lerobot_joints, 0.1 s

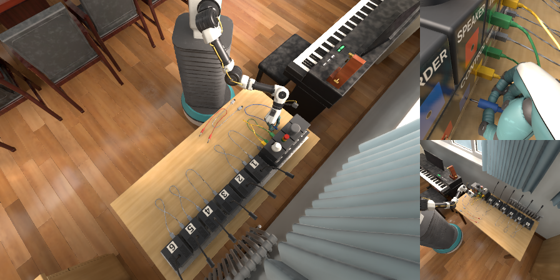R joints 32 23 60 -25 -89 128, 497 -568 34, 34 -29 -90, -64 -77 0, 2, tips 18 34 106, 18 57 108, 7 45 63, -10 43 56, -22 42 51. Torso joints 325. Base. Camera 151 -1120 1199, -4 34 -94, 99 12 0
{"j1.pos": 32.3, "j2.pos": 22.7, "j3.pos": 59.9, "j4.pos": -24.8, "j5.pos": -89.5, "j6.pos": 127.5, "grip.pos": 2, "thumb_x.pos": 18.0, "thumb_y.pos": 34.3, "thumb_z.pos": 105.8, "index_x.pos": 18.4, "index_y.pos": 57.3, "index_z.pos": 107.6, "middle_x.pos": 6.6, "middle_y.pos": 45.0, "middle_z.pos": 62.7, "ring_x.pos": -10.5, "ring_y.pos": 43.2, "ring_z.pos": 55.6, "little_x.pos": -22.0, "little_y.pos": 41.8, "little_z.pos": 50.8, "t1.pos": 325.1, "forward.pos": 0.0, "left.pos": 0.0, "turn_left.pos": 0.0}

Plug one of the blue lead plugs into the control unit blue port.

{"j1.pos": 33.2, "j2.pos": 22.6, "j3.pos": 58.0, "j4.pos": -25.3, "j5.pos": -88.1, "j6.pos": 128.4, "grip.pos": 0, "thumb_x.pos": 18.0, "thumb_y.pos": 36.3, "thumb_z.pos": 104.7, "index_x.pos": 18.8, "index_y.pos": 53.3, "index_z.pos": 105.6, "middle_x.pos": 6.7, "middle_y.pos": 45.0, "middle_z.pos": 62.7, "ring_x.pos": -10.3, "ring_y.pos": 42.9, "ring_z.pos": 55.6, "little_x.pos": -21.2, "little_y.pos": 40.9, "little_z.pos": 51.6, "t1.pos": 325.1, "forward.pos": 0.0, "left.pos": -0.1, "turn_left.pos": 0.0}
